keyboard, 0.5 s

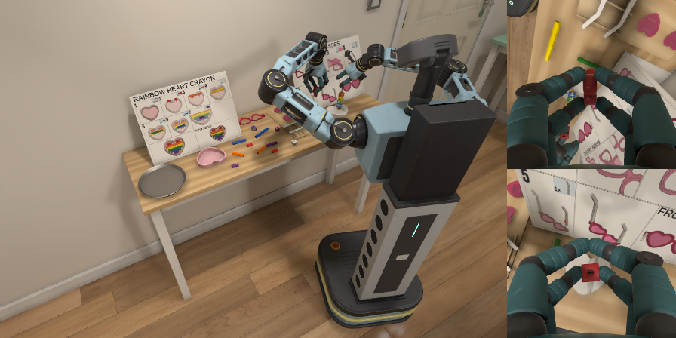R 381 740 1383, -40 76 52, 73 -8 68, 0, tips 19 -8 127, 19 4 126, -19 14 130, -19 -17 131. L 245 720 1283, 10 98 14, -79 0 61, 7, tips 19 10 131, 19 -13 131, -19 -14 130, -19 11 131. Base. Camera 923, -3 68 73, 100 4 0

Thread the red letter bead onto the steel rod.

R> f24 L> x7
